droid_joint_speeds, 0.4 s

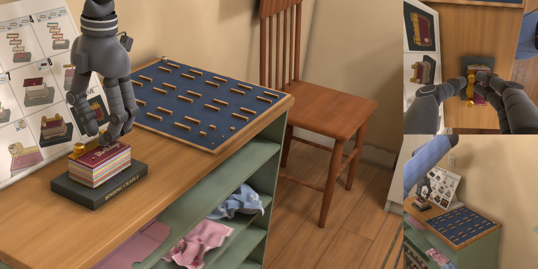R joints 120 6 -119 102 -59 24 18, 698 121 892, 0 0 -100, -98 21 1, 17, tips 0 -21 176, 15 20 178, -15 19 178. Torso joints 561. Camera 264 880 1346, 27 -84 -46, -94 -34 7

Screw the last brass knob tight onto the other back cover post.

[-0.05, 0.02, 0.06, -0.02, -0.08, -0.04, 0.40, 0.95, 0.000, 0.008, 0.000, 0.000, 0.006, 0.000, 0.000, -0.010, 0.000, 0.000]
